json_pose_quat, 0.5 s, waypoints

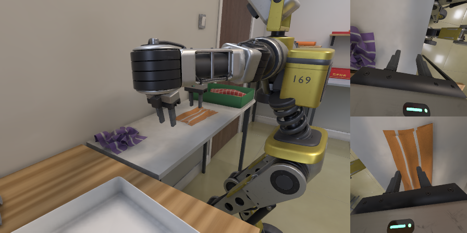R 409 -108 76, -1 -7 -100, 100 -1 -1, 42. L 306 250 123, -1 -24 -97, -100 1 1, 42. Base. Camera -150 805 413, 57 -75 -35, -79 -61 1
{"right": {"position": [0.409, -0.108, 0.076], "rotation": [0.021, 0.711, 0.703, -0.026], "gripper": 0.042}, "left": {"position": [0.306, 0.250, 0.123], "rotation": [0.088, 0.700, -0.704, 0.083], "gripper": 0.042}, "base": [0.000, 0.000, 0.000]}

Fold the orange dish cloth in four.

{"right": {"position": [0.430, -0.023, 0.048], "rotation": [0.036, 0.720, 0.692, -0.042], "gripper": 0.045}}
